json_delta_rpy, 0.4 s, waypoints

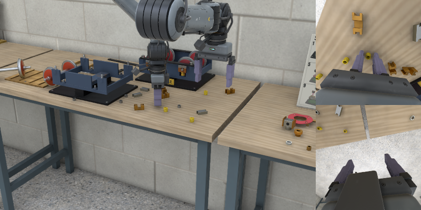R 160 -247 210, 0 0 -100, 0 -100 0, 94. L 329 49 19, -1 0 -100, 86 50 -1, 29. Base. Camera -992 -671 638, 81 44 -39, 48 -88 0

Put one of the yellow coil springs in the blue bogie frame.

{"right": {"position": {"x": 0.2, "y": 0.1, "z": 0.2}}, "left": {"position": {"x": 0.0, "y": -1.0, "z": -2.0}, "grip": 0.12}}
